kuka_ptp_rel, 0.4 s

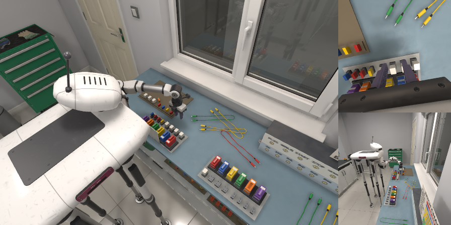R joints -69 99 85 130 79 88 -61, 603 15 133, 0 -1 -100, -1 -100 1, 36. Torso joints 592. Base. Camera 6 -587 1127, 43 51 -75, 67 -73 -10

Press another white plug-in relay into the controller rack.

PTP_REL {A1 -10.04, A2 -1.54, A3 0.78, A4 -9.37, A5 1.86, A6 1.70, A7 19.90}
